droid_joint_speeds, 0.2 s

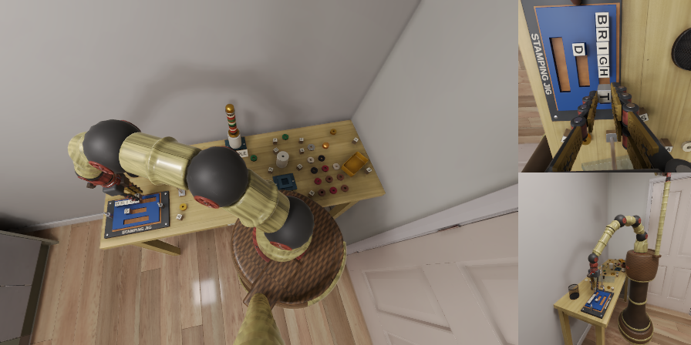R joints -20 44 37 58 -3 43 153, 670 222 113, -3 -5 -100, 76 -65 1, 21. Torso joints 544. Camera 20 150 1067, 26 -35 -90, -79 -62 1

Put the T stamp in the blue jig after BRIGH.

[-0.01, 0.10, 0.01, -0.05, 0.00, -0.06, 0.01, 0.90, 0.000]
